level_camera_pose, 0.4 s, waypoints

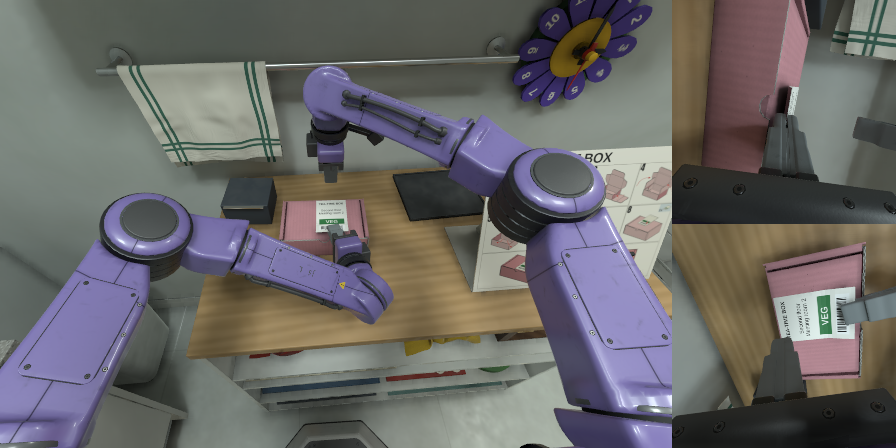R -12 421 499, 0 99 17, 4 17 -98, 0. L -4 514 417, -27 27 92, -1 -96 28, 0. Base. Camera 1440, 0 76 65, 100 0 0
R497605375500599517504517402000 L499629354473527592499404528000 B500500500

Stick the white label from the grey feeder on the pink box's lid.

R497622372500599517504517402000 L499629354473528592499404528000
